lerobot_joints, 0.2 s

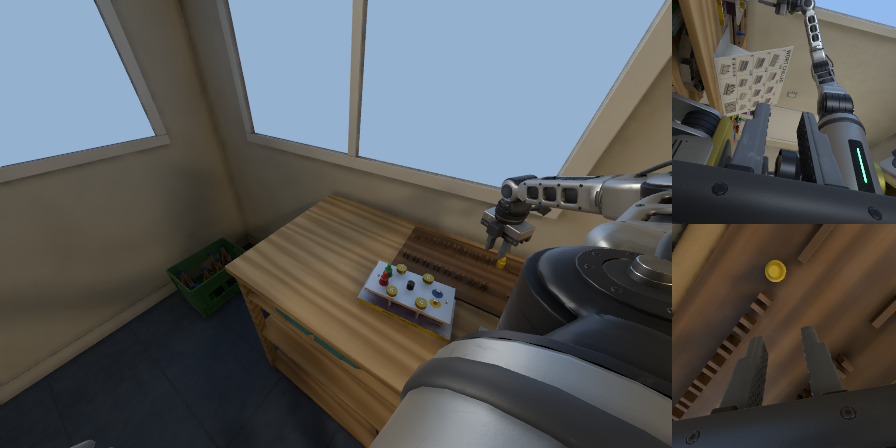R joints 82 105 -110 66 94 -63 76, 156 -738 873, -7 -15 -99, -92 40 0, 30. L joints 101 52 -146 108 -160 -65 127, 302 102 1001, -32 -95 0, -1 0 100, 25. Torso joints 438. Base. Camera 105 -58 1327, 60 -54 -59, -67 -75 0
{"right_j1.pos": 82.1, "right_j2.pos": 105.4, "right_j3.pos": -110.1, "right_j4.pos": 66.3, "right_j5.pos": 94.0, "right_j6.pos": -63.3, "right_j7.pos": 75.6, "right_grip.pos": 27, "left_j1.pos": 101.2, "left_j2.pos": 52.2, "left_j3.pos": -145.5, "left_j4.pos": 107.6, "left_j5.pos": -159.9, "left_j6.pos": -65.3, "left_j7.pos": 126.7, "left_grip.pos": 22, "t1.pos": 437.8, "forward.pos": 0.0, "left.pos": 0.0, "turn_left.pos": 0.0}

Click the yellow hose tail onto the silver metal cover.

{"right_j1.pos": 82.6, "right_j2.pos": 101.3, "right_j3.pos": -115.4, "right_j4.pos": 54.6, "right_j5.pos": 100.7, "right_j6.pos": -61.0, "right_j7.pos": 70.3, "right_grip.pos": 27, "left_j1.pos": 101.1, "left_j2.pos": 52.2, "left_j3.pos": -145.5, "left_j4.pos": 107.6, "left_j5.pos": -159.9, "left_j6.pos": -65.4, "left_j7.pos": 126.7, "left_grip.pos": 22, "t1.pos": 437.8, "forward.pos": -0.1, "left.pos": 0.0, "turn_left.pos": 0.0}
